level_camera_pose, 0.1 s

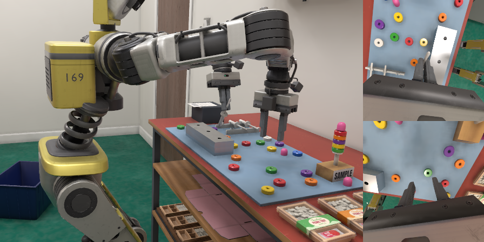R 266 271 942, 0 100 0, 72 0 -69, 44. L 165 248 1194, 12 95 -30, -93 0 -37, 4. Base. Camera 386, 1 25 97, 100 -4 0
R566568486500600500572500431044 L541562549512595470407500463004 B500500500

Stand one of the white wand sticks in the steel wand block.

R567573484 L539559543517588457407500463000
